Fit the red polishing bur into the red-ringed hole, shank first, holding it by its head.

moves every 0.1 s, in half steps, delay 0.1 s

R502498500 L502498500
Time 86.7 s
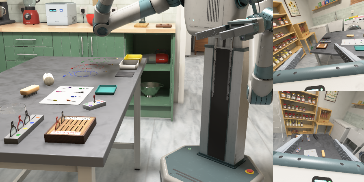C516 R448492616456528415411495544128e452540718 L559533521409518462464511592128e630598580

L491502503503500496500
L477506504506500491500
L448512510509498483500
L418518517514496478500
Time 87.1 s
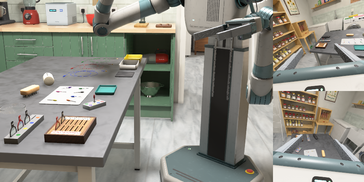C516 R448492616456528415411495544128e452540718 L555534521410523463464511593128e627597577

L395522524514496474500
L382526528517496472500e430462446
L378530531517496470500e457452426
L380534532517496470489e471442412
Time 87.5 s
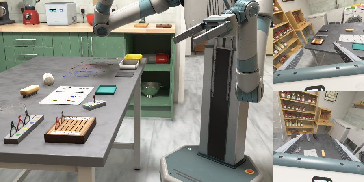C516 R448492616456528415411495545128e452540718 L534539526417541463463508593128e614590569

R506496501 L382538532517496470500e470434410
L380540530517498472483e459426413
L380544532517498472500e450418417
L382546530517498472490e443414424
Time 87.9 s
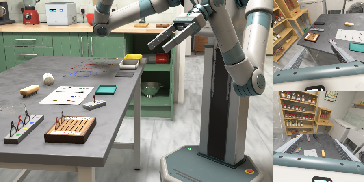C516 R448492616456528415411495545128e452540718 L512546531427559466462506592106e607578553

L384550530517498472500e436408433
L386552529517498472490e430404444
L388558527519498473500e426402454
L391562525519498473490e420402465
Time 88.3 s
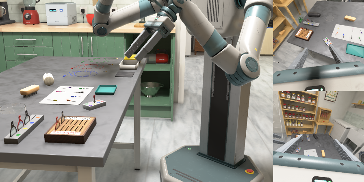C516 R448492616456528415411495545128e452540718 L491556537439574471460504592086e595562543

L395570522519496473500e421404475
L400576517519496473496e415418497
L415578511518496475500
L434576508516498476500
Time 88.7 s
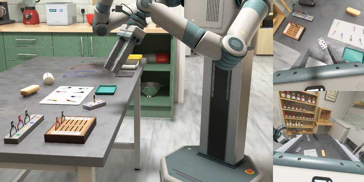C516 R448492616456528415411495545128e452540718 L473569540455586477458502591072e580547542

L457564505513498480500
L475548502510500485500
L490530500507500493500
hold
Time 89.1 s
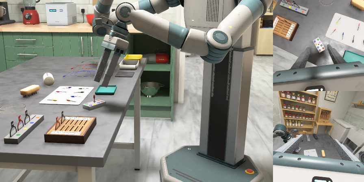C516 R448492616456528415411495545128e452540718 L467579540465592483458501591072e571544547

L500502500502500500500
hold
hold
hold
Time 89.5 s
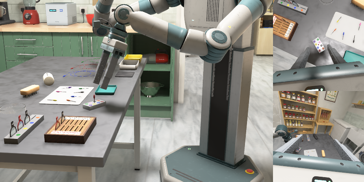C516 R448492616456528415411495545128e452540718 L466580540465592483458500591072e571544547

hold
L504496501
L504494501
hold
L504496501
hold
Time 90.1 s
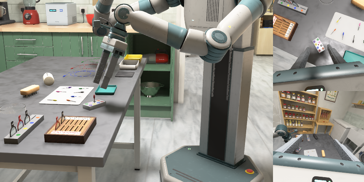C516 R448492616456528415411495544128e452540718 L466579540465592483458500591072e571544547

hold
L502500500500500500486
L500508498
L496518497500500500482
L491532494
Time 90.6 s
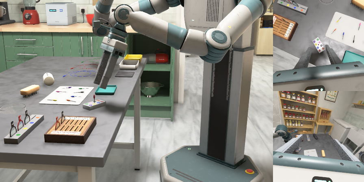C516 R448492616456528415411495544128e452540718 L466581540465592483458500591043e571544547

L485544492500500500486
L485546492
L487540492500500502486
L493526495
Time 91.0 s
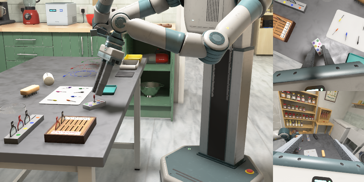C516 R448492616456528415411495545128e452540718 L463589538465592484458500591015e570546549

L497516495
L500506498
L500502500
hold
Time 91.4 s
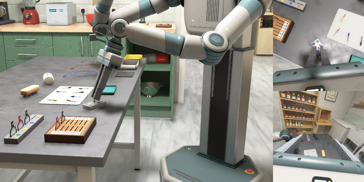C516 R448492616456528415411495544128e452540718 L462591538464592483458500591015e570547550

L502498500
hold
L504496501500500500485
hold
L502498500
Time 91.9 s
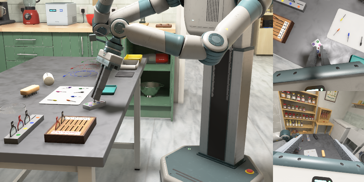C516 R448492616456528415411495544128e452540718 L462591538464592483458500591004e570547550

hold
hold
hold
L502492500
L502488500
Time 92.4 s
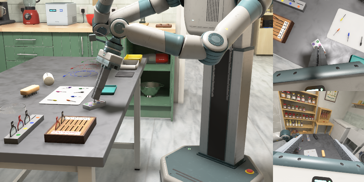C516 R448492616456528415411495544128e452540718 L462591538465592483458500591004e570546550

L502480500
L504478501
L504478501
L506480501
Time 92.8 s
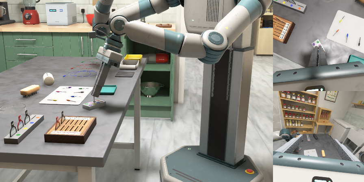C516 R448492616456528415411495544128e452540718 L462588538464592483458500591004e569545549

L510484504
L517488507
L525494510
L532498513
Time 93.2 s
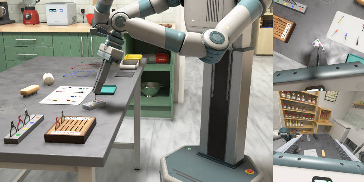C516 R448492616456528415411495544128e452540718 L464586539464592483457500590004e571545548

L532502513
L526504512
L517508507
L509510506
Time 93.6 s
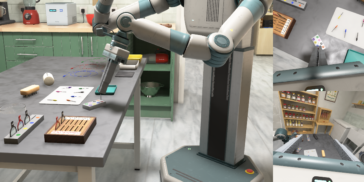C516 R448492616456528415411495544128e452540718 L468587541464592483457500591004e574548547

L506508503
L504506501
hold
hold
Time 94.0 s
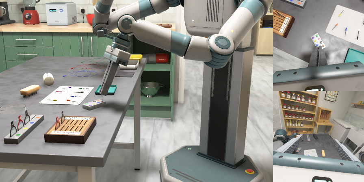C516 R448492616456528415411495544128e452540718 L469588541464592483458500591004e575549547

L502500500
hold
L500500500
hold
L500502500
hold
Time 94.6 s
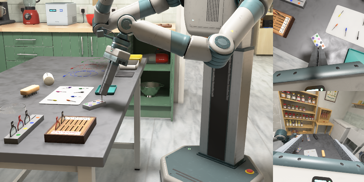C516 R448492616456528415411495544128e452540718 L469588541464592483457500590004e575549547

L502504500e497508508
L502506500
L504508501
hold
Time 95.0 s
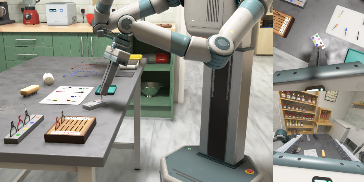C516 R448492617456528415411495544128e452540718 L469588541464592483457500591004e575550548

hold
L502498500
hold
hold
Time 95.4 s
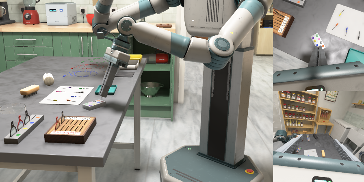C516 R448492616456528415411495544128e452540718 L469590541465592483457500590004e575550548

hold
L502498500
L502500500
L502504500
L502506500
L502508500
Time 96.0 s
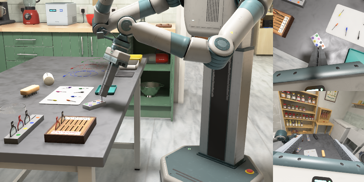C516 R448492616456528415411495544128e452540718 L469590541465592483457500591004e575550548

L504508501
hold
L504502501
hold
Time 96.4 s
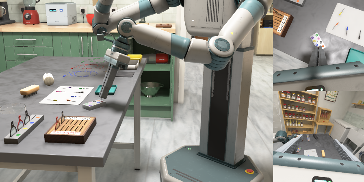C516 R448492616456528415411495544128e452540718 L469591541464592483458500591004e575551548

hold
L502502500500500500522
hold
hold
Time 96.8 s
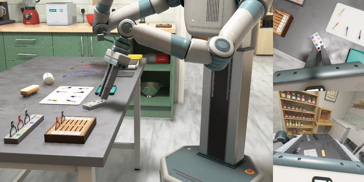C516 R448492616456528415411495544128e452540718 L469592541464592483458500591026e575551548

L502496500
L504492501500500500519
L508484501
L514470504500500500514
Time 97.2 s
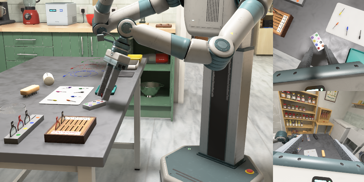C516 R448492616456528415411495544128e452540718 L469591541464592483458500591045e575551548

L517454507
L521434509500500500522
L522416512
L525410510500500500514e496458477
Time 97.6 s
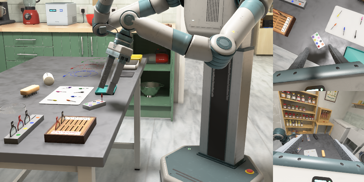C516 R448492616456528415411495544128e452540718 L472581543464592483458500591081e576548545

L521416507e496450473
L517432505500500498505e498452475
L512452504
L508470503
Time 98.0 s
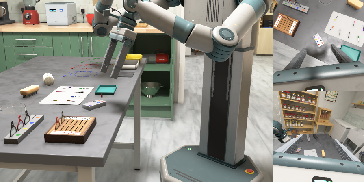C516 R448492616456528415411495544128e452540718 L475568544464592483458500591100e576540541

hold
hold
hold
hold
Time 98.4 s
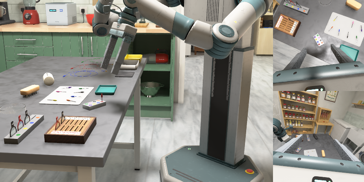C516 R448492616456528415411495544128e452540718 L475567544465592483458500591100e575539541

hold
hold
hold
hold
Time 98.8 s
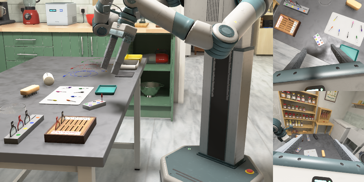C516 R448492616456528415411495544128e452540718 L475567544465592483458500591100e575539541

hold
hold
hold
hold
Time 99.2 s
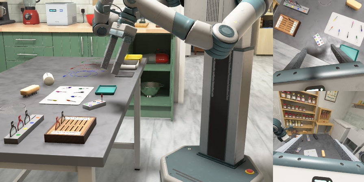C516 R448492616456528415411495544128e452540718 L475567544465592483458500591100e575539541

done
